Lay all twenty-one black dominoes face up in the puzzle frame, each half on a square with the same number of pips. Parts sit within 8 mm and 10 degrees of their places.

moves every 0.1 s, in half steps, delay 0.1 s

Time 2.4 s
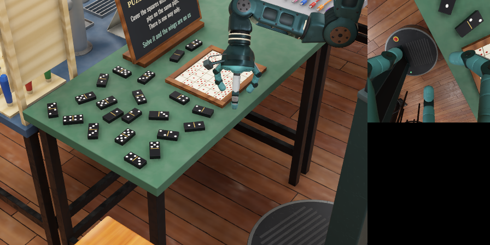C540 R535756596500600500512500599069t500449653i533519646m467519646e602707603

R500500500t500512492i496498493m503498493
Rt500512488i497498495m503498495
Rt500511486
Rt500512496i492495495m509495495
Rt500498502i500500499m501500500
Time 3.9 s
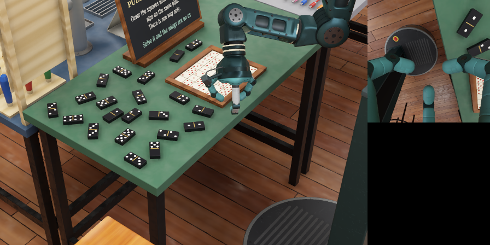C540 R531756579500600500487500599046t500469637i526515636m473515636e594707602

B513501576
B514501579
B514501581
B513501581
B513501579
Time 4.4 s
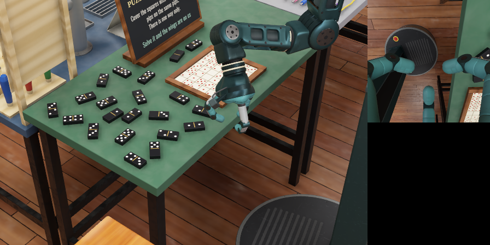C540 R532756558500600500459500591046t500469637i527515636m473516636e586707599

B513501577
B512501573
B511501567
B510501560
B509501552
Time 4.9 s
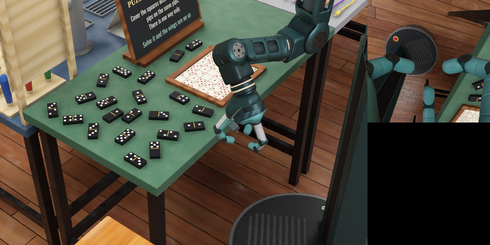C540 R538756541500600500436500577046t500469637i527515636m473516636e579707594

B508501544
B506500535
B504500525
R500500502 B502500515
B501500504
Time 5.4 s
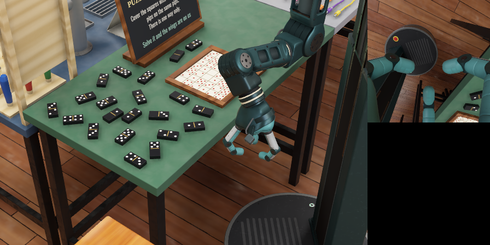C540 R542756534500600500428500569046t500469637i527515636m473516636e576707591

R500500502 B502500492
B505500479
B508500466
R496500500 B510500455
B513500444
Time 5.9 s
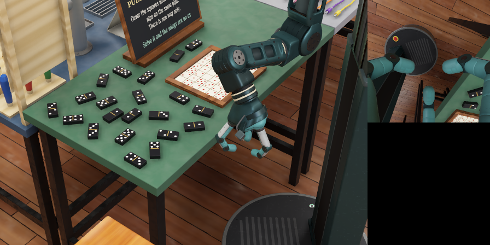C540 R534756539499600500434500575046t500469637i527515636m473516636e573707593

R496500502 B515499436
B516499429
B517499425
B518499422
B518499421
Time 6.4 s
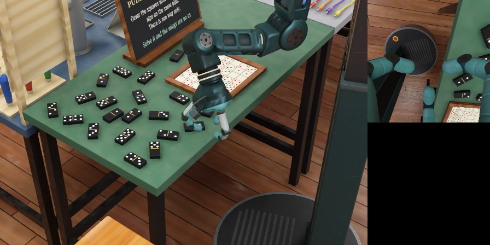C540 R512756559500600500456500590046t500469637i527515636m473516636e565707601

B518499423
B517499427
B515499433
B513499441
B511499451
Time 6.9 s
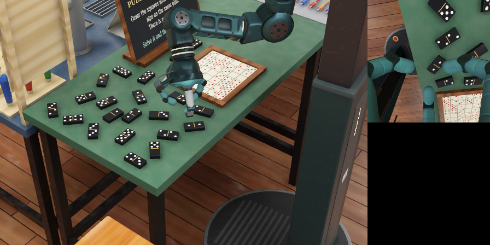C540 R497756584500600500480500598046t500469637i527515636m473516636e559707611

B509500463
R502500498 B506500476
B503500488
R502500496
hold
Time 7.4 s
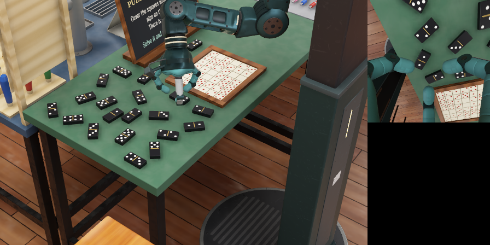C540 R494756593500600500488500599046t500469637i527515636m473516636e558707614

hold
hold
hold
R483500476
R464500446500502500500
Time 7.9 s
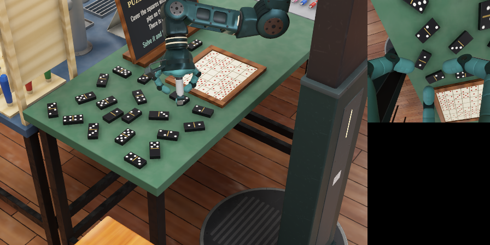C540 R493756590500600500488500599046t500469637i527515636m473516636e557707614

R446502416500504500500
R437510403500506500500
R441542410498506500500
R456576433498506500500
R476580464
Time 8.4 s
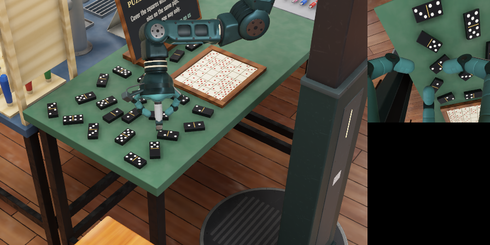C540 R480765568501600501493499600046t500469637i527515636m473516636e540703607

R490564487498502502500
R500536500
hold
hold
R500500498
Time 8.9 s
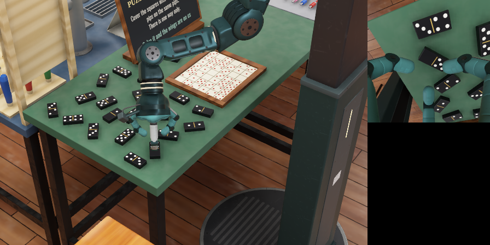C540 R478774567500600500494500600046t500469637i527515636m473516636e538703606

hold
R500504500
R500524502
R500546500
R500552500
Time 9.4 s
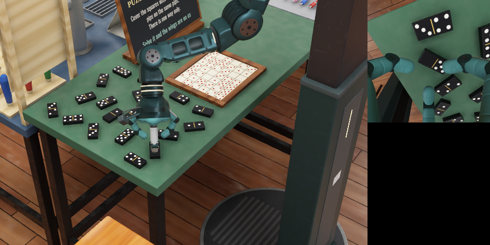C540 R478779566500600500494500600046t500469637i527515636m473516636e537702605

R500548500
R500532500
R500516500
R500506500
hold
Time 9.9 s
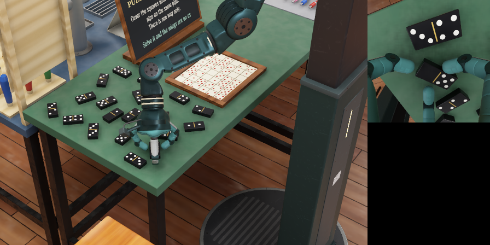C540 R478786566500600500494500600046t500469637i527515636m473516636e534701604

hold
Rt500502500i498499500m502499500
R500498502t500507500i493496500m507496500
Rt500510500i490494500m510494500
Rt500512500i490494500m510494500
R500492500t500510500i499500500m501499500
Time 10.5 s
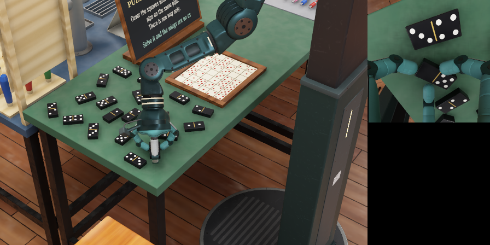C540 R478786567500600500494500600033t500477637i521512638m478513638e534701604

R502484502t500497499i497498497m503498497
R505472509t500495498i496498496m504498496
R510466519500498500500
R520460536500484502500
R530458555503468506500
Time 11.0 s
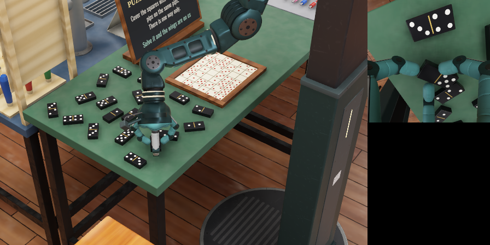C540 R480780569499600500492500600033t500476636i521512637m478513637e540703608

R545460577505454511500
R557466594508442515500
R564478603512436517500i497498498
R566490605516436516500
R567500607520438518500
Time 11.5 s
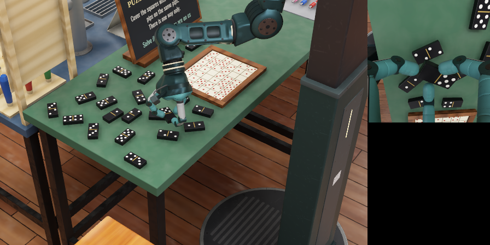C540 R493771593485599502447490584034t500475636i522512637m478513637e559707614

R565506607522438518500m503498498
R563508608524438515500
R561510608525440511500
R557510612525442505500
R549508615522442498500
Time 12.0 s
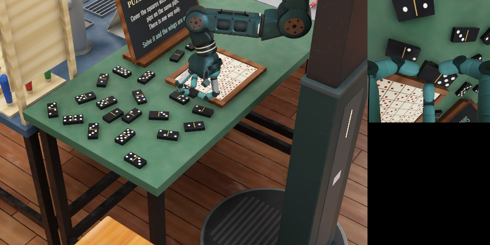C540 R509772622468594507414468540034t500475636i522512637m478513637e577706611

R544502618519442490500
R542498618518440482500
R540494620515436476500
R540492620513434474500
R540496620511432473500
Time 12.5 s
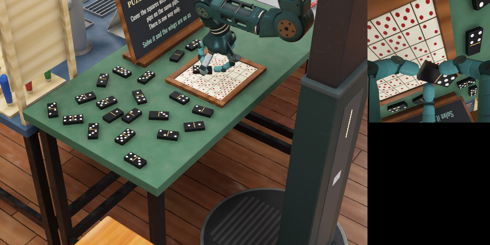C540 R520772653476597503404477483034t500475636i522512637m478513637e569707610

R542502618509428473500
R539516616507426475500
R534530609505430477500
R523536576502448482500
R510534539503468488500
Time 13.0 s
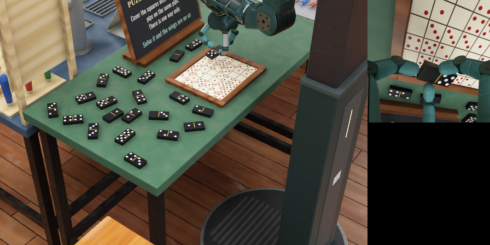C540 R530776683496600499431496428034t500475636i522512637m478513637e559707620

R504522514504484496500
hold
hold
R500500500500500500500
hold
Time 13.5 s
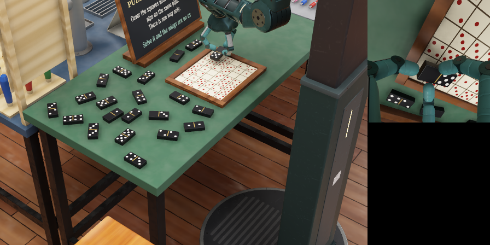C540 R531780686500600499438499421034t500475636i522512637m478513637e559707621

R498500502
hold
R500496500
R502488500
R504476504
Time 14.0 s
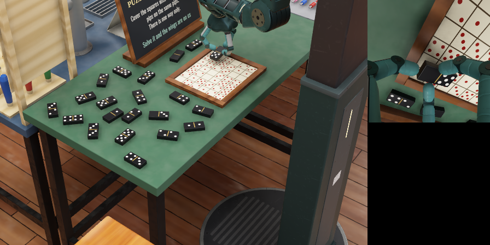C540 R531779686500600499438499421034t500475636i522512637m478513637e559707621

R514458515
R528448533
R553460562
R574484586
R581514591
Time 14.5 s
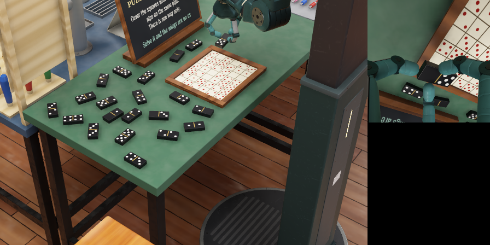C540 R539769696499600499438499421034t500475636i522512637m478513637e558706625

R570534581
R541536546
R514530517
R500532500
R498534498
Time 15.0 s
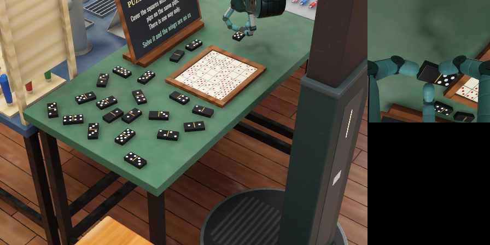C540 R551777710499600499438498421034t500475636i522512637m478513637e558704635

R500532498
R500528500
R500524500
R500518500
R500512500
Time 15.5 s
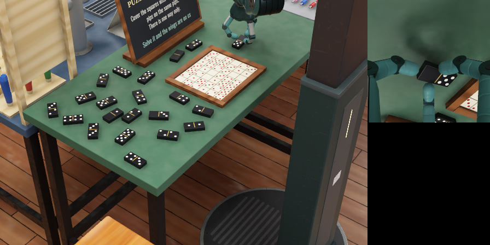C540 R551785710500600499438499421034t500475636i522512637m478513637e557704637

R500508500
hold
hold
hold
hold
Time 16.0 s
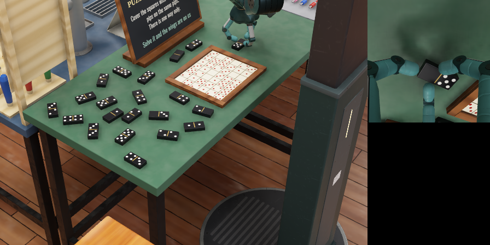C540 R551786710500600499438499421034t500475636i521512637m478513637e557704637

Rt500499500i498499498m503499498
Rt500497501i501501499m499500499
Rt500494500i504503499m496502499
Ri505503500m495503500
Rt500496500
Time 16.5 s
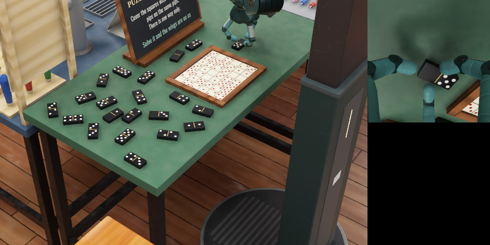C540 R551786710500600499438499421042t500470636i525514636m475514636e557704637

hold
R500494500
R500486500
R500482500
R500484500
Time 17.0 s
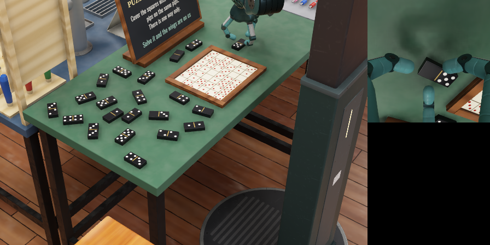C540 R551784710500600499438499421046t500468636i527515637m473516637e557704636

R500476500
R500462498
R498456498502500500500
R498462498
R500478498
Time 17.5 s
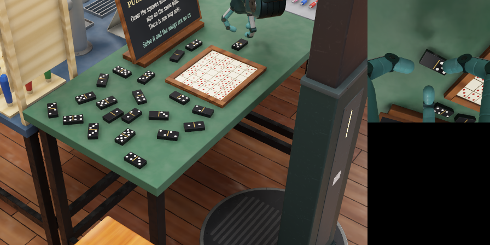C540 R551775710500600500438500421046t500468636i527515637m473516637e558705633

R500492498
hold
hold
R498524500
R498548498
R498554498
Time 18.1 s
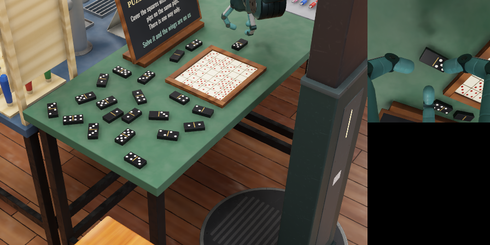C540 R551777709500600500438500421046t500468636i527515637m473516637e558704634

R498548500
R500532500
R500516500
hold
R500500500
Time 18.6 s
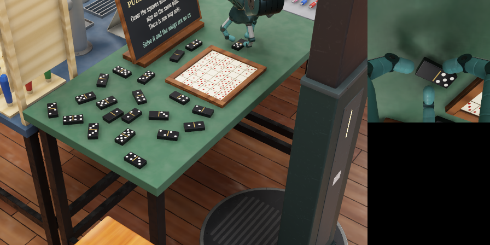C540 R550786709500600500438500421046t500468636i527515637m473516637e557704636

R500500500500500498500
hold
R500500500
Rt500502500i497499500m502499500
Rt500507500i493496500m507496500
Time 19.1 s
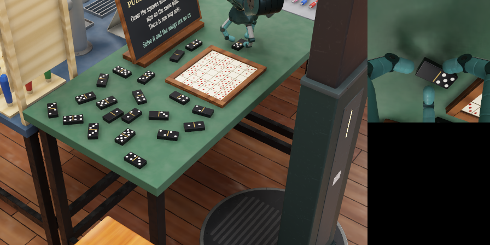C540 R550786709501600500438500421046t500468636i527515637m473515637e557704637

Rt500511500i489494500m510494500
Rt500512500i489494500m511494500
Rt500510500i499500499m501499499
Rt500497499i496498496m504498497
Rm504498495
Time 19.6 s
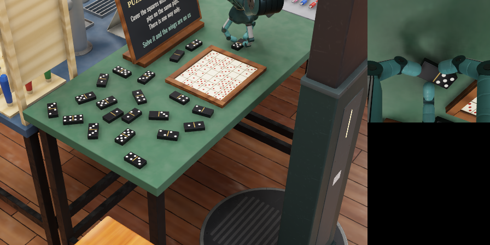C540 R551786709500600500438500421029t500481637i521512639m478513638e557704637

Rm504498497
hold
hold
hold
R500490500
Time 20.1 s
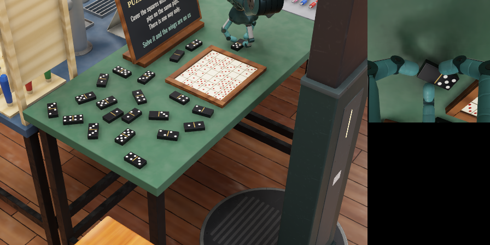C540 R551786709501600500438500421034t500475636i522512637m478513637e557704637

R498478498
R495464494
R486456485
R463454460
R440460430
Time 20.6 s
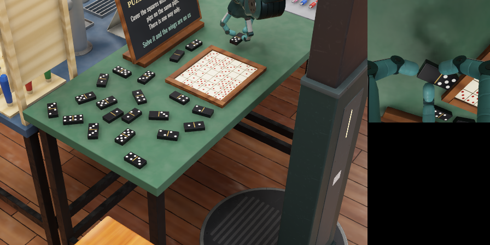C540 R547777705500600500438500421034t500475636i522512637m478513637e557705630

R424480412
R421504408498500502500
R444524434
R470534465
R488524487
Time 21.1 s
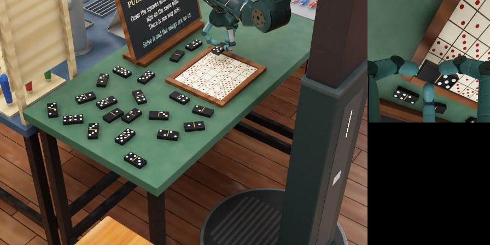C540 R531778686500600500438500421034t500475636i522512637m478513637e559707621

R496508498
hold
R500500500
hold
hold
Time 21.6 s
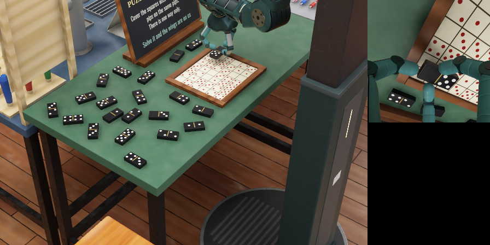C540 R531779686500600500438499421034t500475636i522512637m478513637e558707621

hold
R502504502498500500500
R502508504496500502500
R500512502
R500516500
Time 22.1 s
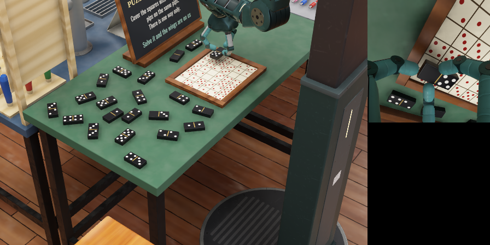C540 R531781687498600498438497421034t500475636i522512637m478513637e558706622

R500516500
R500514500
R502510502
R502506504
hold
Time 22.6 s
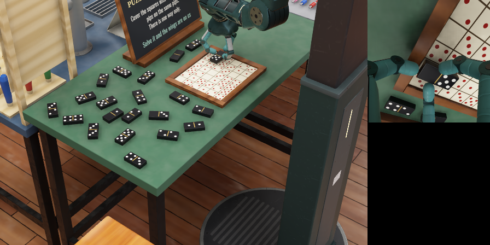C540 R531784687499600498438497421034t500475636i522512637m478513637e557706623

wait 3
Ri497498498m503498498
Rt500497500i500500498m500500498
Rt500495500i504502499m496502499
Rt500494501i505503500m495503500
Ri505503500
